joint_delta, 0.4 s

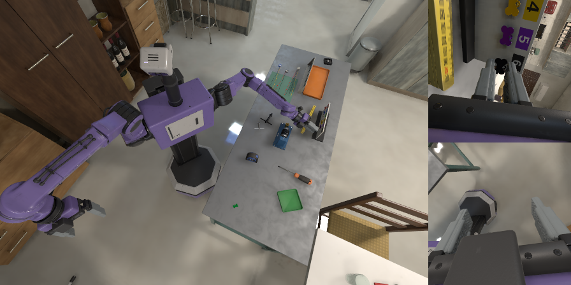R joints 159 -12 -64 80 79 -122 -18, 412 -457 458, 20 8 -98, 9 -99 -7, 94. L joints 122 127 49 102 11 21 141, 421 713 75, 80 49 -34, 29 17 94, 18. Torso joints 745. Base. Camera 660 -125 1119, -40 21 -89, 49 87 -1

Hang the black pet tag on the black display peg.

R500499500500500500500500 L521494484485497496505499 B500500500
